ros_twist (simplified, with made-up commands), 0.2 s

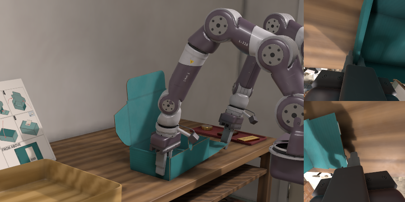R 439 -210 25, 17 20 -97, -2 -98 -20, 0. L 453 200 32, 12 -11 -99, -5 -99 10, 13. Base. Camera -269 1376 503, 54 -82 -18, -83 -56 5

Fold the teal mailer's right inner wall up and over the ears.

right_twist: {linear: {x: 0.002, y: 0.043, z: 0.001}, angular: {x: 0.00, y: 0.00, z: 0.00}}
right_gripper: {position: 0.001}
left_twist: {linear: {x: -0.003, y: -0.002, z: 0.001}, angular: {x: 0.14, y: 0.02, z: 0.00}}
left_gripper: {position: 0.000}
cmd_vel: {linear: {x: 0.000, y: 0.000}, angular: {z: 0.00}}
